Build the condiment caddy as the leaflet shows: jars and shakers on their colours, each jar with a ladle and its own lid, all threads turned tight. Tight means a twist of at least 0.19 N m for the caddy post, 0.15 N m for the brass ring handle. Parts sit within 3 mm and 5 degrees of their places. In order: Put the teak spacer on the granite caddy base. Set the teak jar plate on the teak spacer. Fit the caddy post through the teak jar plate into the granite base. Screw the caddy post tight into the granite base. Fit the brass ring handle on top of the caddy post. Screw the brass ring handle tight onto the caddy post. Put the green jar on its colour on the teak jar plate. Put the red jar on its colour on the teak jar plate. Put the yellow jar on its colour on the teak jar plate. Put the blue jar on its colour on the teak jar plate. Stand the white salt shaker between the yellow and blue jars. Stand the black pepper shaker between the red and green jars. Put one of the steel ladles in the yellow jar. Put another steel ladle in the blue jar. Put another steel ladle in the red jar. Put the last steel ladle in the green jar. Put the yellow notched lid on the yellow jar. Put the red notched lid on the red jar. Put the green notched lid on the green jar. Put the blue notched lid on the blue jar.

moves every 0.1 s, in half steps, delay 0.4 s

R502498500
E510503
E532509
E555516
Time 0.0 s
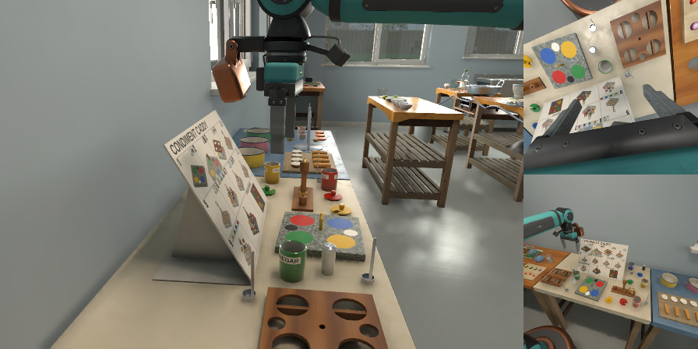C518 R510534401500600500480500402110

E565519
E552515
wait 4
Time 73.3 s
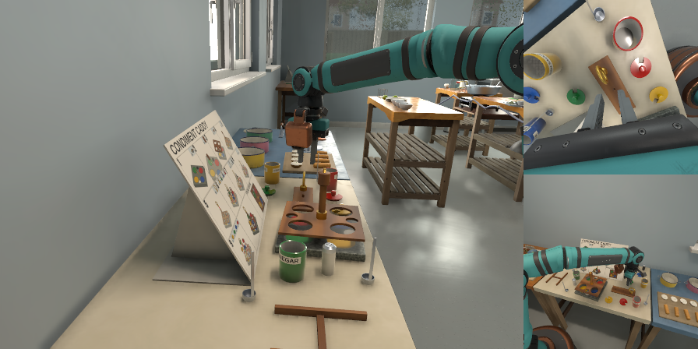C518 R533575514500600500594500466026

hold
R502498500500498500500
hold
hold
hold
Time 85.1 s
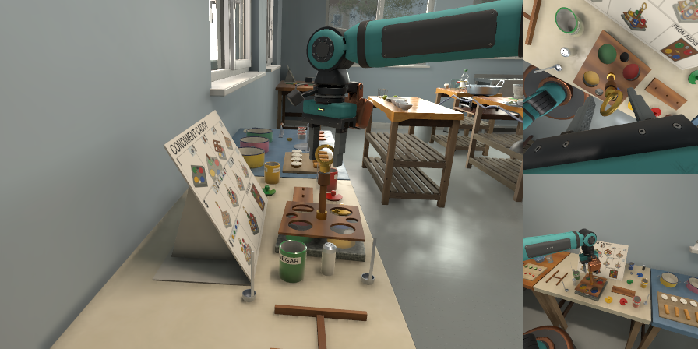C518 R535554444500600500436500577058

R502498498500364500500
R502498498500364500500
R503498499500364500500
R501498498500364500500
R501498499499364501500
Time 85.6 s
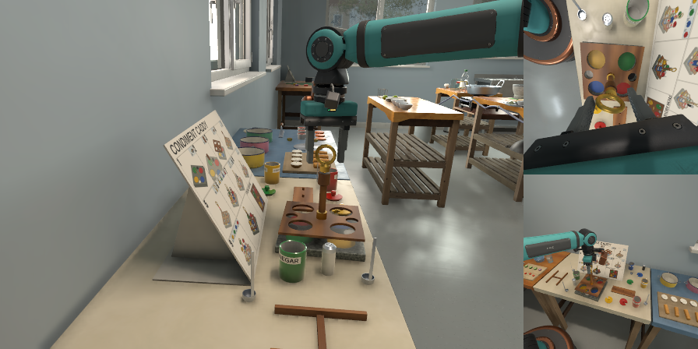C518 R535554444500600500403500477058

R502496499498364501500
R502498499498366501500
R502498500500366500500
R502498498500364500500
R502498498500364500500
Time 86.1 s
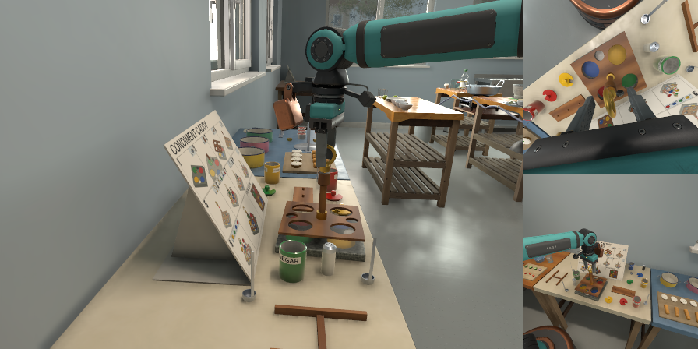C518 R535554444500600500469500405058

R501498498499364502500
R501498498499364502500
R501498499500364500500
R502496499500364500500
R502498499500364500500
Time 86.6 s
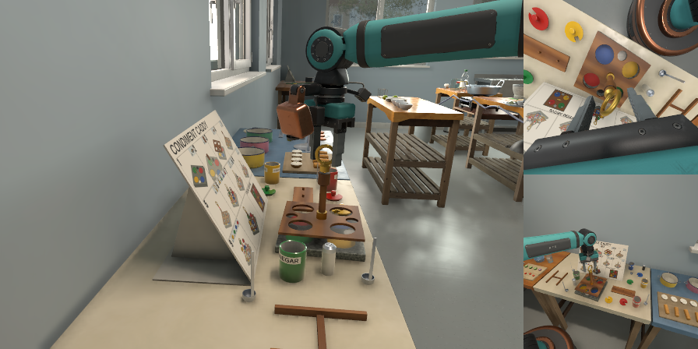C518 R535554444501600500564500423058

R502498500500364500500
R502498500500372500460
R502498499500410500460
R501498498501462498460
R501498498501532498465
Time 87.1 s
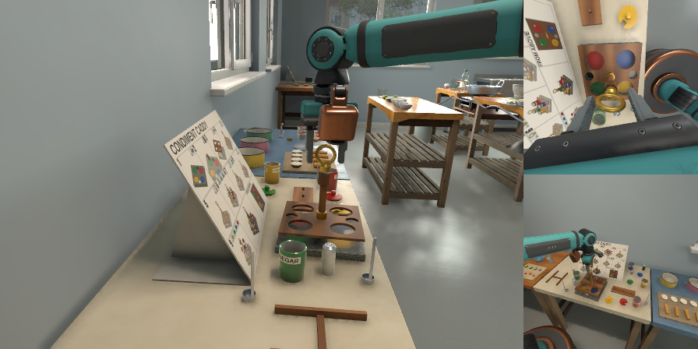C518 R535554444500600500599500513058

R501498498500586500500
R501498498500622500500
R501498498500634500500
R500498498500636500500
R502498498500636500500
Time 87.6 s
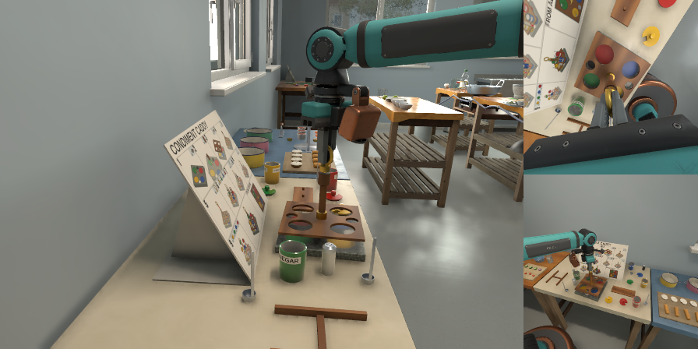C518 R535554444500600500587500549008

R502498498500636500500
R501498497500636500500
R502498499500636500500
R501498499500636500500
R501498498500636500500
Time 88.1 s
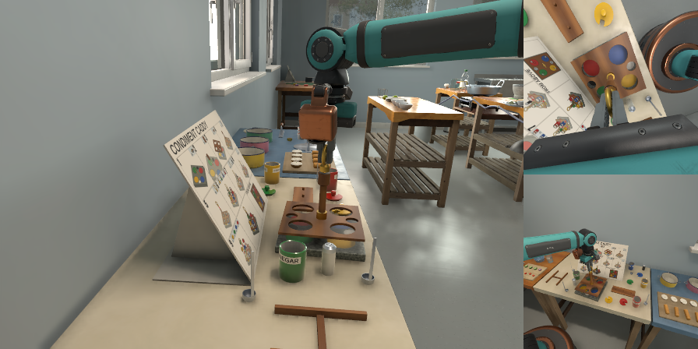C518 R535554444500600500589500454008

R501498498500636500500
R502498498500636500500
R502498498500636500500
R502498498500636500500
R501498497500636500500
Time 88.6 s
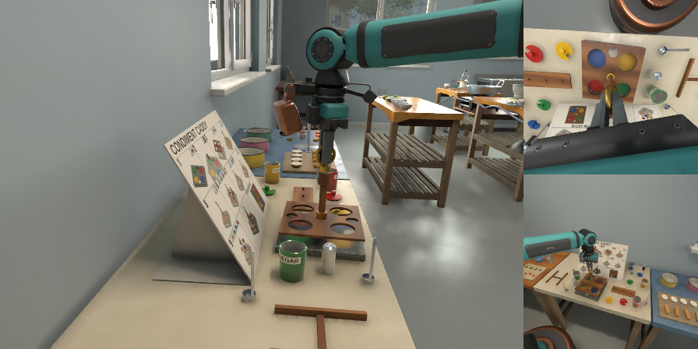C518 R535554444500600500508500400008

R500498497500636500500
R501498496500636500500
R502498497500636500500
R501498496500636500500
R500498498500636500500
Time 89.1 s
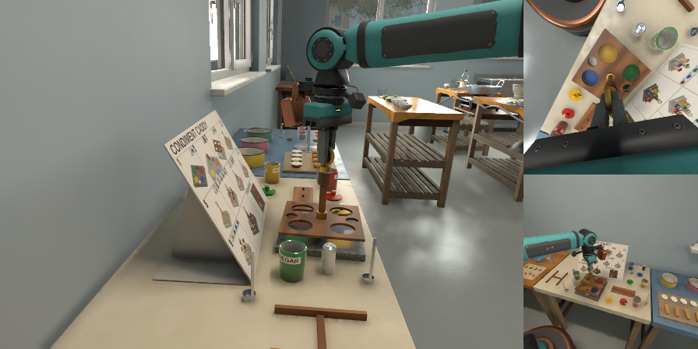C518 R535554444500600500420500441008

R502498498500636500500
R501498498500636500500
R501498497500636500500
R500498497500636500500
R500498497500636500500
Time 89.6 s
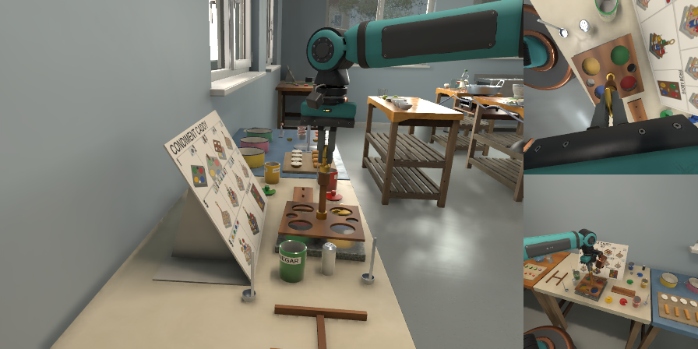C518 R535554444500600500407500537008

R499498497500636500500
R501498498500630500500
R500498498500592500500
hold
R499498498500514500500
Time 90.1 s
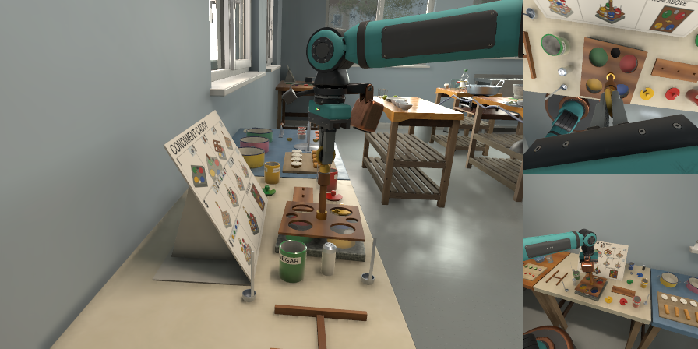C518 R535554444500600500472500596008

hold
hold
R501498497
hold
hold
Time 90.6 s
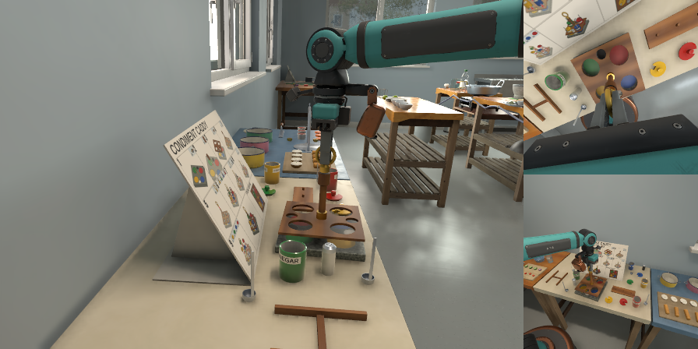C518 R535554444500600500533500595008

hold
R501498497500500500500
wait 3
R501498497500498500540
R501498497500498500540
R501496497500488500536
R502496499500452500500
R502496499500412500500
R502498499500380500500
R502498498500368502500
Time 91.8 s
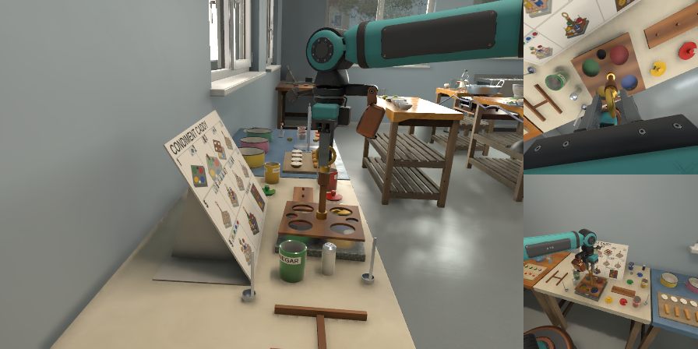C518 R535554444500600500533500594044

R502498498500364502500
R502498499500364500500
R501498498502364501500
R501498498502364501500
R502498499501364502500
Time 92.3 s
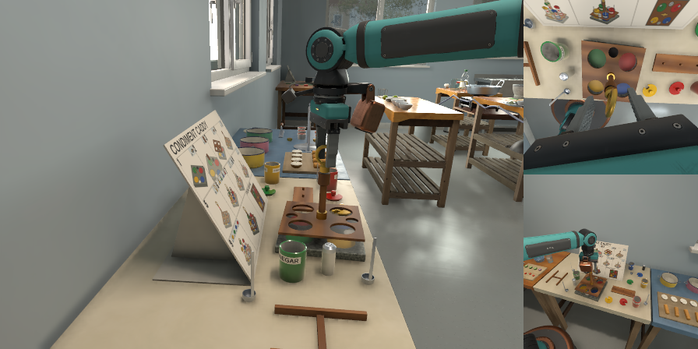C518 R535554444500600500472500596059

R504498498500364500500
R502498499500364500500
R502498498500364500500
R502498498500364500500
R503498499500364500500
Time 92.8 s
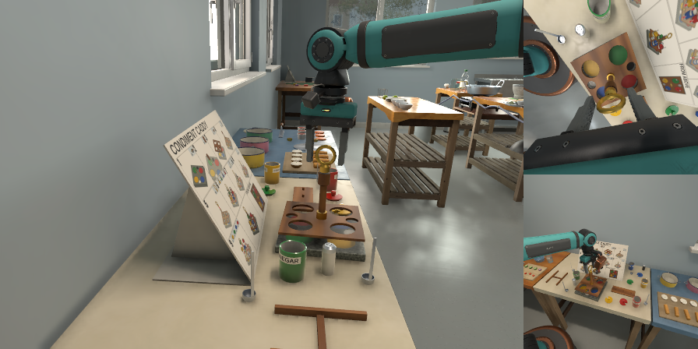C518 R535554444500600500404500527059

R503496499499364502500
R501496499499364501500
R502498499498364501500
R502498499500364500500
R502498500500366500500
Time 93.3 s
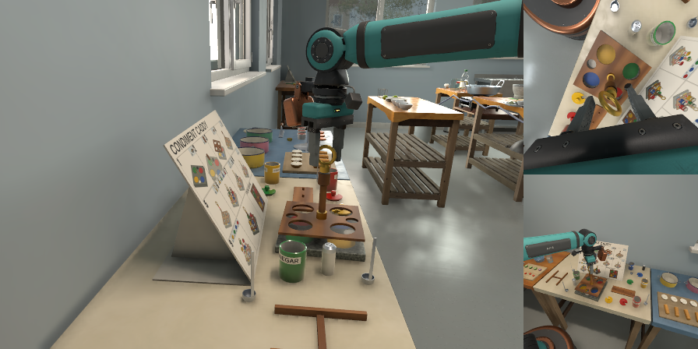C518 R535554444501600500426500432059

R502498498500366500500
R502498498500364502500
R501498498500364500500
R501498498500364500500
R501498499500364500500
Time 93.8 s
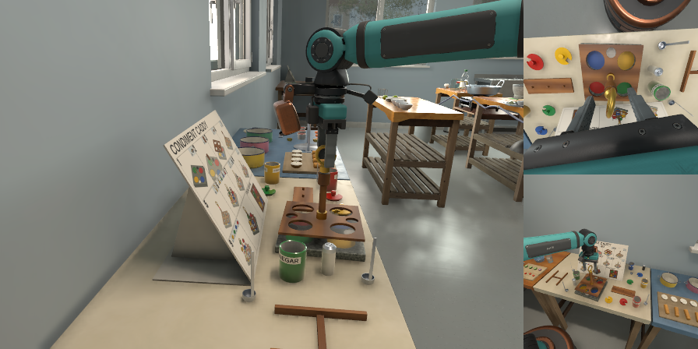C518 R535554444501600500518500402059

R502498499500364500500
R502496499500364500500
R502498498500364500500
R502498498500372500460
R502498499500410500460
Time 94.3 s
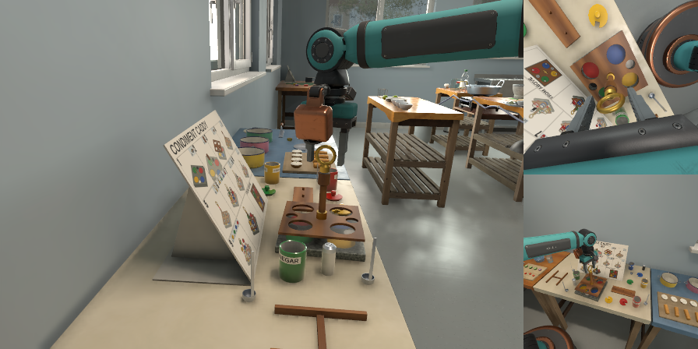C518 R535554444500600500593500464059

R501498498500462500460
R501498498501532498470
R501498498501586498500
R501498498500622500500
R503498499500634500500
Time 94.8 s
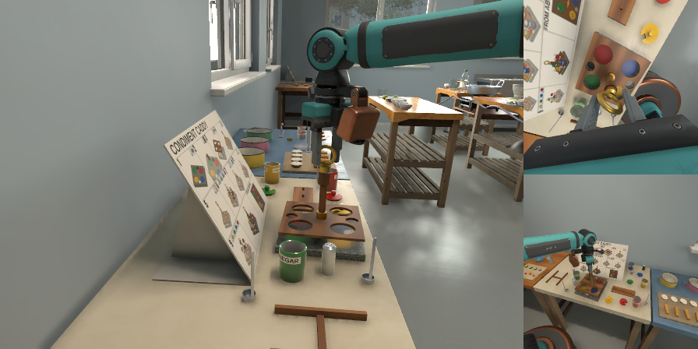C518 R535554444500600500584500555031

R502498499500636500500
R502498500500636500500
R502498500500636500500
R502498499500636500500
R503498498500636500500
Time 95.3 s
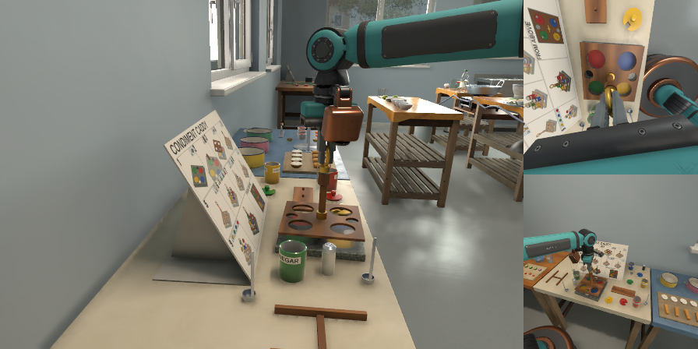C518 R535554444500600500600500503008

R504498499500636500500
R504498498500636500500
R503498499500636500500
R502498498500636500500
R504498498500636500500
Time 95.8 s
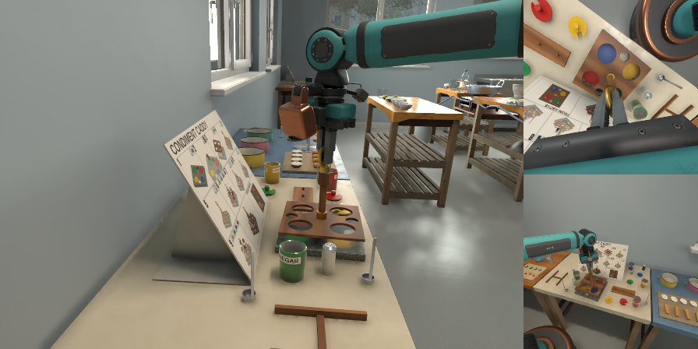C518 R535554444500600500555500417008

R503498497500636500500
R503498497500636500500
R503498498500636500500
R503498497500636500500
R502498497500636500500
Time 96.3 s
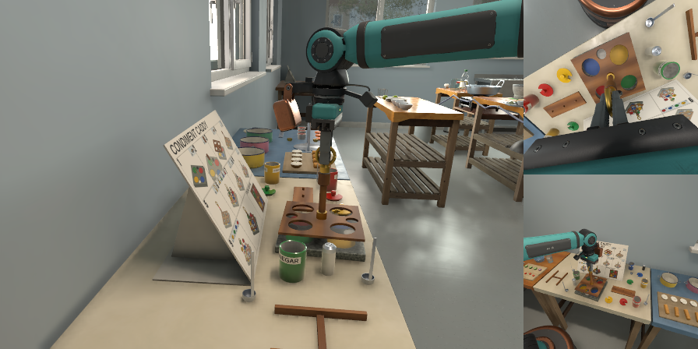C518 R535554444500600500458500409008

R503498497500636500500
R502498496500636500500
R502498496500636500500
R501498498500636500500
R501498497500636500500
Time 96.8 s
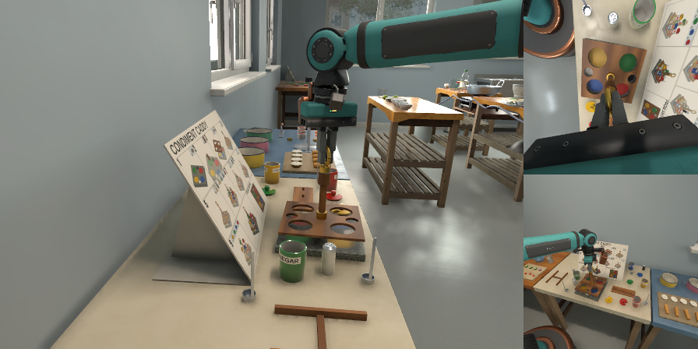C518 R535554445500600500401500487008

R500498497500636500500
R500498497500636500500
R501498498500636500500
R501498498500628500500
R500498498500592500500
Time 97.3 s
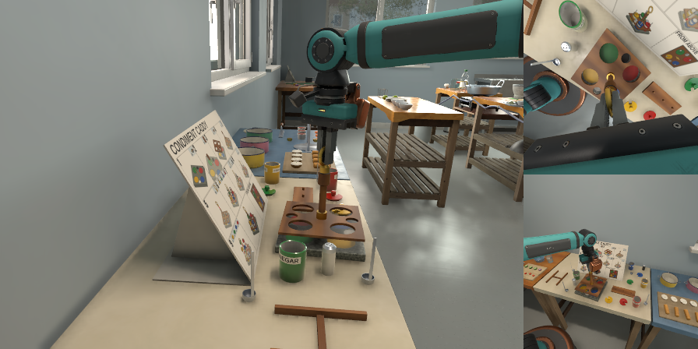C518 R535554445500600500429500571008

hold
hold
hold
hold
R501498497500498500540
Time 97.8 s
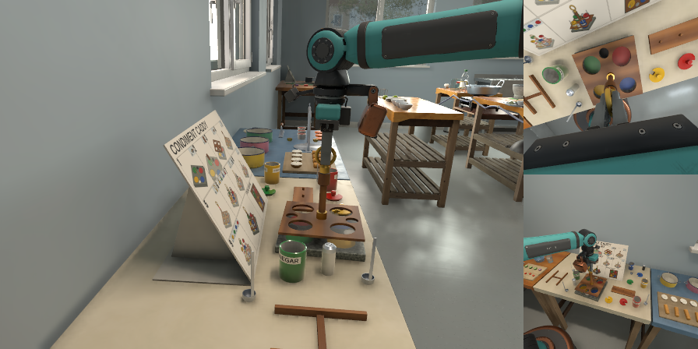C518 R535554444500600500526500596008

R501498497500490500540
R501498497500454500540
R502498499500412500523
R502498499500380500500
R502498500500368500500
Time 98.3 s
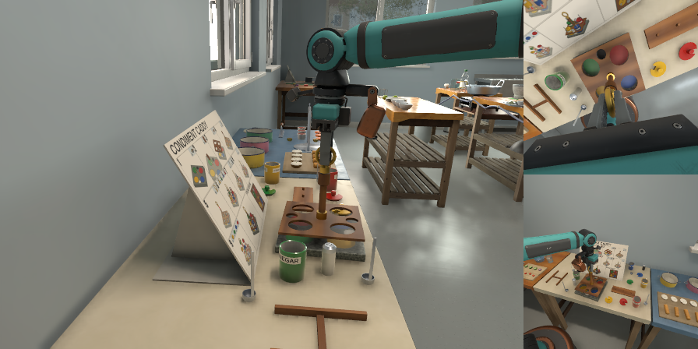C518 R535554444500600500532500595025

R502496498500364500500
R502496499500364500500
R502498496502364501500
R501498498502364501500
R503498497501364502500
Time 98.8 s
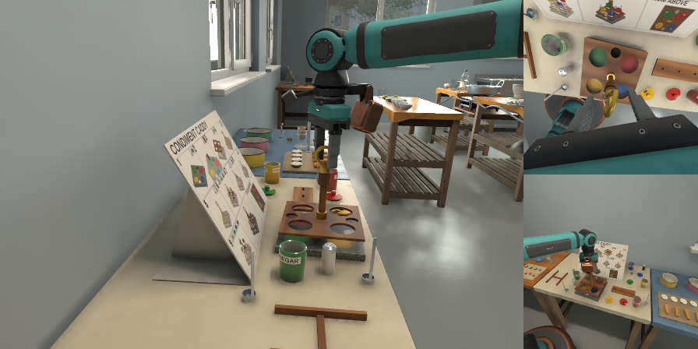C518 R535555444500600500463500593058

R502498499500364500500
R502498499500364500500
R502498498500364500500
R502498498500364500500
R503498499499364502500
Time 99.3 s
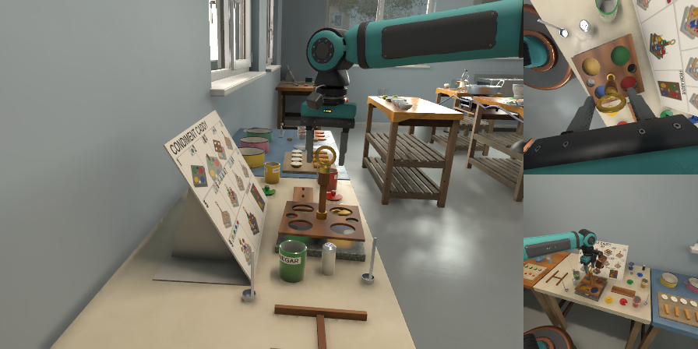C518 R535554444500600500402500517058

R501498498499364502500
R501498499499364501500
R502496499500364500500
R502496499500364500500
R502498500500364500500
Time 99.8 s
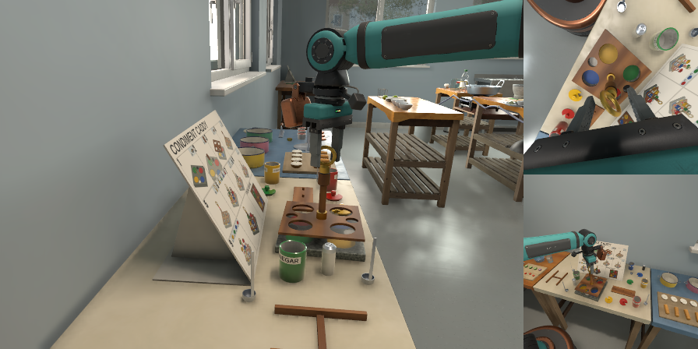C518 R535554444500600500433500425058

R502498498500364500500
R502498498500364500500
R503498499500364500500
R501498498500366500500
R501498499500366500500
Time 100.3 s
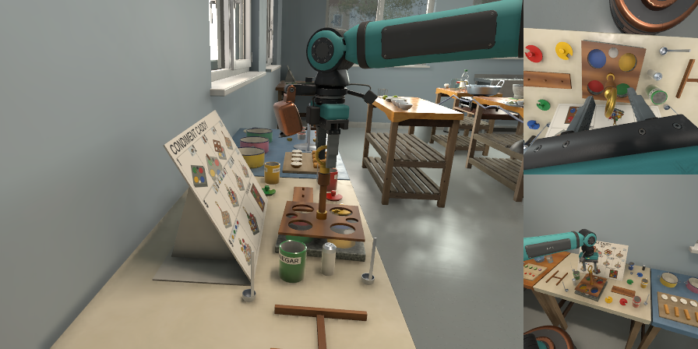C518 R535554444500600500528500404058

R502498499500364500500
R502498499500364500500
R502498500500364500500
R502498498500372500460
R502498499500410498460
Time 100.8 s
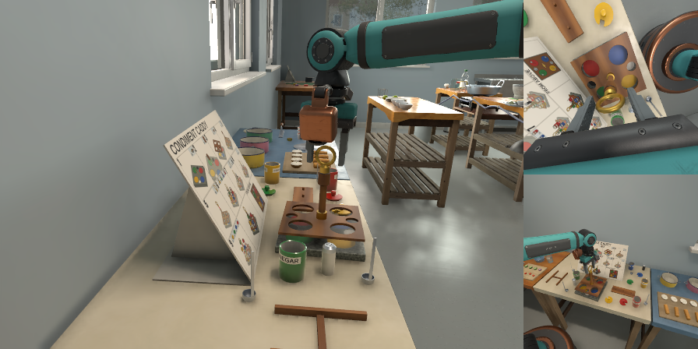C518 R535554444500600500596500473058

R501498498501462498460
R501498498500532500475
R501498498500586500500
R503498499500620500500
R503498499500634500500
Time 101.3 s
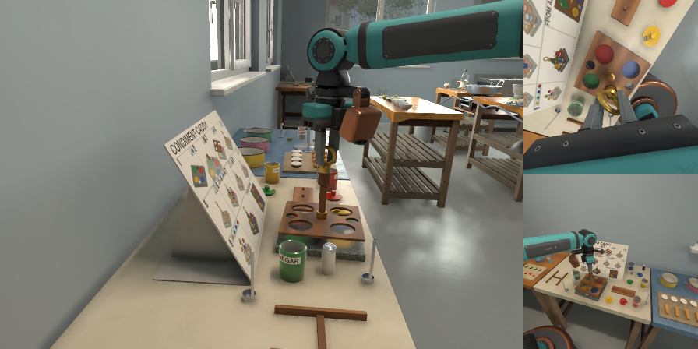C518 R535554444500600500582500557014

R502498499500636500500
R502498498500636500500
R504498499500636500500
R504498499500636500500
R504498499500636500500
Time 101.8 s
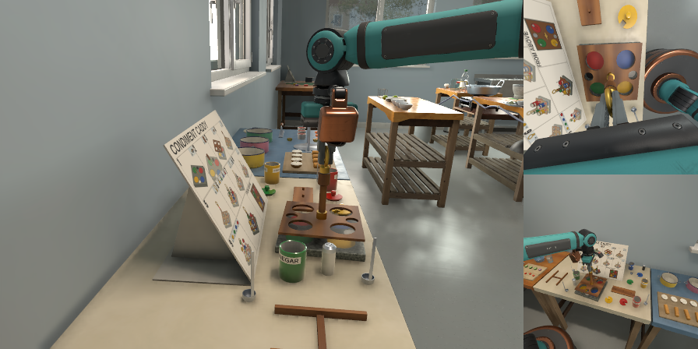C518 R535555444500600500600500493008

R504498499500636500500
R504498498500638500500
R505498498500638500500
R504498499500636500500
R504498498500636500500
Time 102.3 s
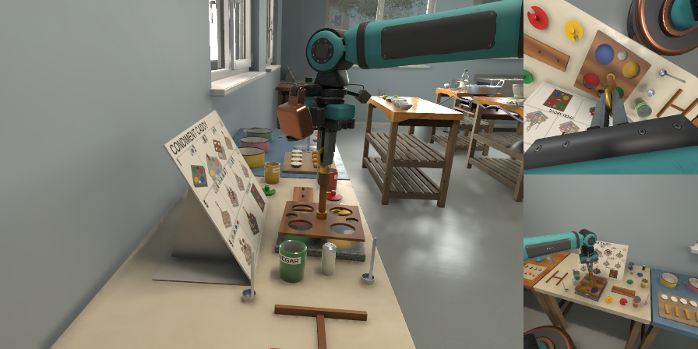C518 R535555444500600500547500412008

R503498497500636500500
R503498497500636500500
R505498496500636500500
R504498496500636500500
R504498498500636500500
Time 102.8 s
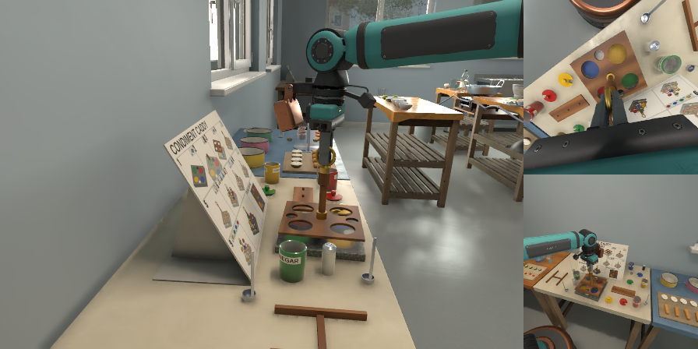C518 R535555444500600500450500414008

R503498497500636500500
R503498496500636500500
R502498496500638500500
R503498497500638500500
R503498496500636500500
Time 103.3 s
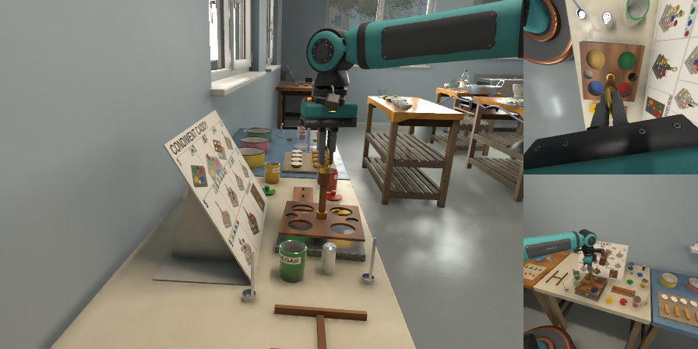C518 R535555445500600500400500497008

R502498496500636500500
R503498497500636500500
R502498496500636500500
R501498498500628500500
R502498498500590500500
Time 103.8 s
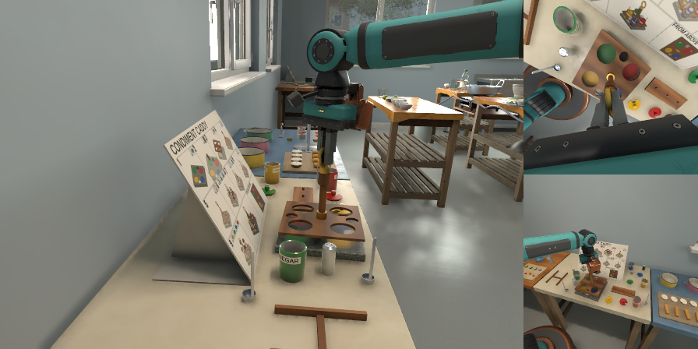C518 R535555444500600500445500584008

R502498498500548500500
hold
hold
hold
R501496497500498500540
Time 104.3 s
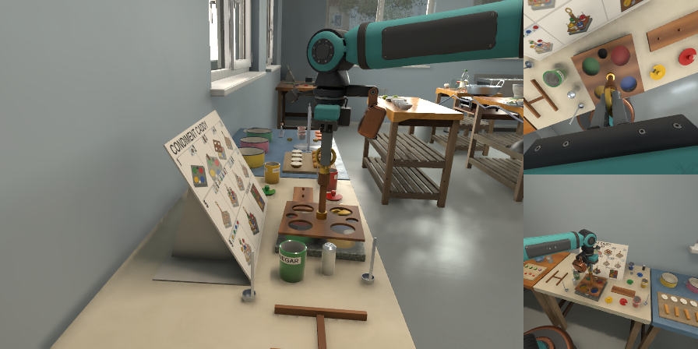C518 R535555444500600500529500596008

R501496497500490500540
R501496497500456500540
R502498499500416500529
R502498499500384500500
R502498500500372500500
R502498498500368500500
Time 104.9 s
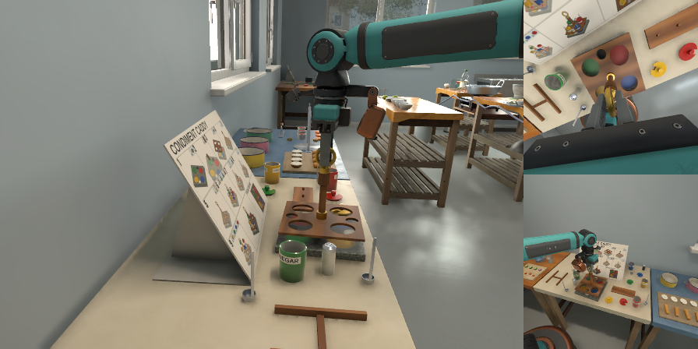C518 R535555444500600500531500595029

R502498499500368500500
R501498498502368501500
R501498498502368501500
R502498499501368502500
R502498499500370500500
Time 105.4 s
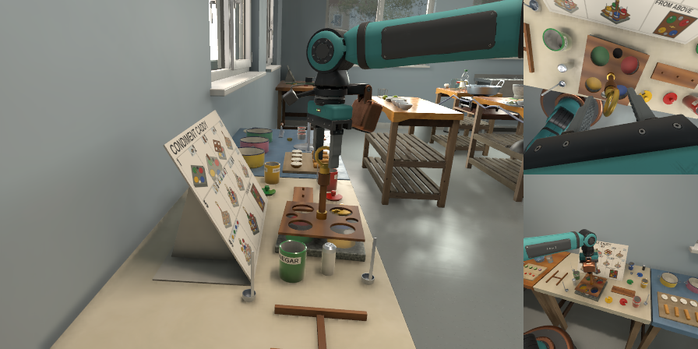C518 R535555444500600500456500590058

R502498499500370500500
R502498498500370500500
R502498498500368500500
R502498499499368502500
R503498499499368502500
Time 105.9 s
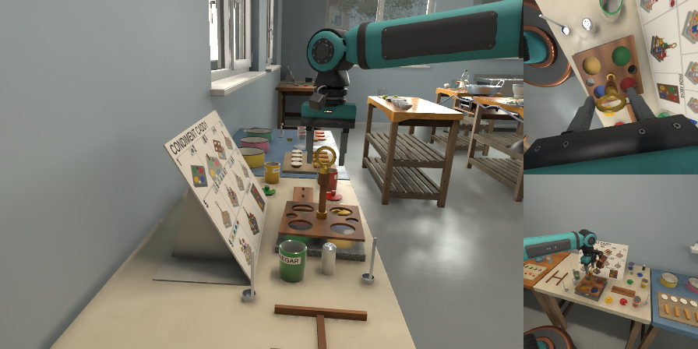C518 R535555444500600500401500513058

R501498498499376502460
R502496499500414500460
R502498499500460500460
R502498499500510500477
R501498497500540500500
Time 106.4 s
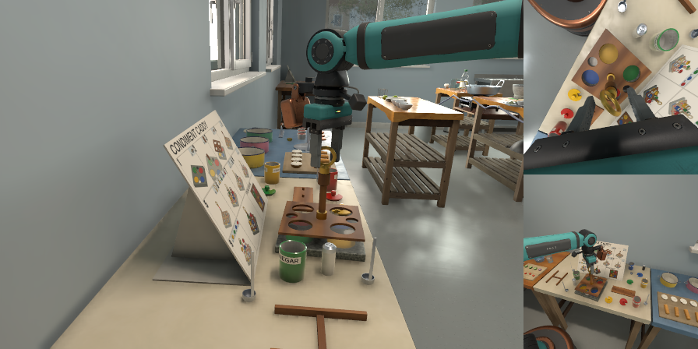C518 R535555444500600500427500432058

R501498497500558500500
R502498499500562500500
R503498498500552500500
R503498498500538500500
R503498497500528500500
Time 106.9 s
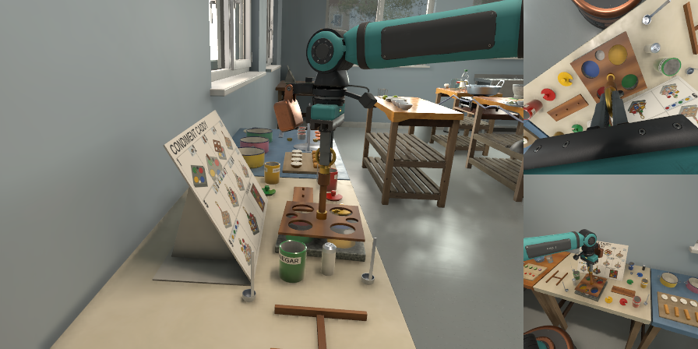C518 R535555444500600500458500409008

R501498499500524500500
R501498499500522500500
R501498499500524500500
R501498498500536500500
R501498498500552500500
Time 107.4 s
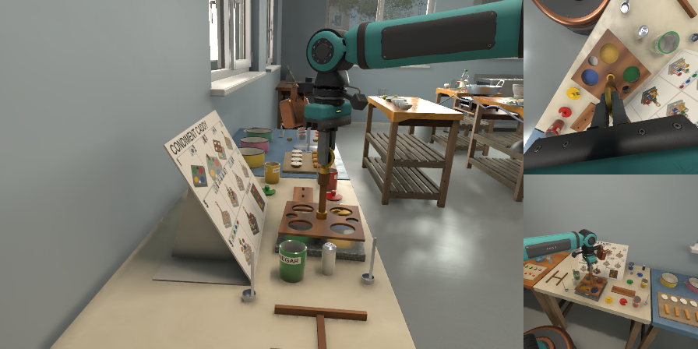C518 R535555444500600500429500430008

R503498500500562500500
R503498499500566500500
R503498499500566500500
R503498499500568500500
R502498499500568500500
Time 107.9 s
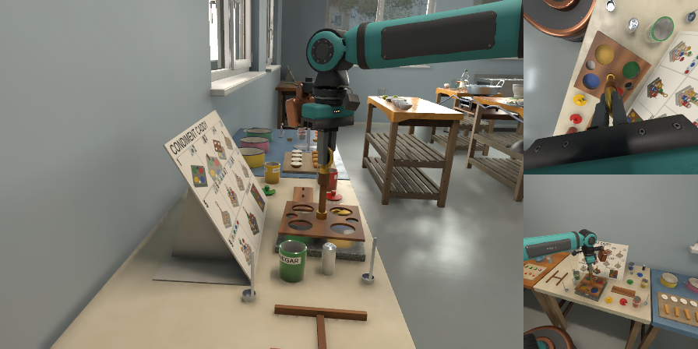C518 R535555444500600500414500449008

R502498498500484500500
hold
hold
hold
hold
